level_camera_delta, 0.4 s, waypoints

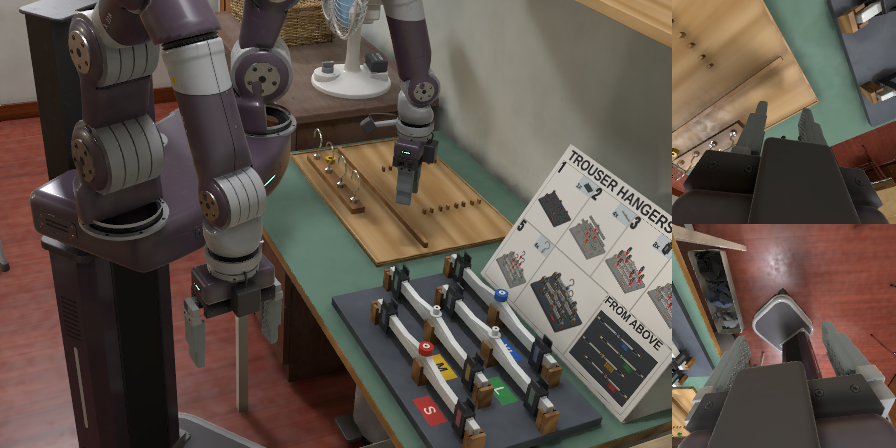R -94 720 839, 0 100 1, -86 0 -52, 94. L 184 798 1396, 0 100 -1, -34 -1 -94, 42. Base. Camera 931, 3 53 85, 100 -6 0

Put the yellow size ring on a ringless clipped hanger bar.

R500500500500500500500 L452507645502464501500 B500500500
